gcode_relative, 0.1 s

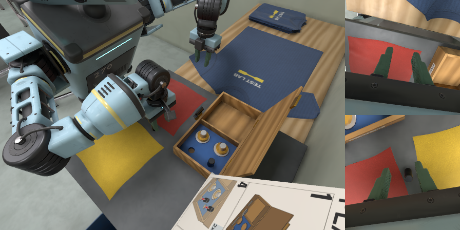R 468 -81 945, 6 0 -100, -12 -99 0, 46. L 421 235 996, 0 0 -100, 100 -1 0, 36. Base. Camera 718 -310 1464, -38 44 -81, 77 63 -2

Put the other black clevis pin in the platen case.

T1 G91 G1 X-14.5 Y-0.6 Z-3.9 A0.2 B0.9 C2.1 S45.8
